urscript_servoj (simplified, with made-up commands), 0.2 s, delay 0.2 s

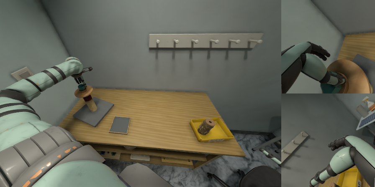R joints -13 25 4 130 30 -23 106, 430 -272 308, 68 72 11, 73 -68 -4, 81, tips 13 -10 103, 18 89 104, 3 90 105. L joints -19 87 21 86 82 -97 107, 312 717 278, 0 0 -100, -10 -100 0, 61, tips 19 -2 105, 18 -76 106, 3 -75 106. Torso joints 340. Base. Head 33 40. Camera 84 47 677, 61 42 -67, 54 -84 -2
right: servoj([-0.2255, 0.4435, 0.0685, 2.2774, 0.5184, -0.3957, 1.8481])
right: rq_move(0)
right: set_thumb([0.013, -0.010, 0.103])
right: set_index([0.018, 0.089, 0.104])
right: set_middle([0.003, 0.090, 0.105])
left: servoj([-0.3280, 1.5248, 0.3657, 1.5070, 1.4339, -1.6984, 1.8660])
left: rq_move(62)
left: set_thumb([0.019, -0.002, 0.105])
left: set_index([0.018, -0.076, 0.106])
left: set_middle([0.003, -0.075, 0.106])
set_torso([0.340])
set_base([0.000, 0.000, 0.0000])
set_head([0.5765, 0.6993])

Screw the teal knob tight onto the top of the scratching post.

right: servoj([-0.2234, 0.4411, 0.0668, 2.2769, 0.5167, -0.3979, 1.8475])
left: servoj([-0.4834, 1.4859, 0.5240, 1.6613, 1.4589, -1.7882, 1.9657])
left: rq_move(60)
left: set_thumb([0.013, -0.002, 0.104])
left: set_index([0.017, -0.076, 0.106])
left: set_middle([0.003, -0.076, 0.106])
set_head([0.5752, 0.6993])
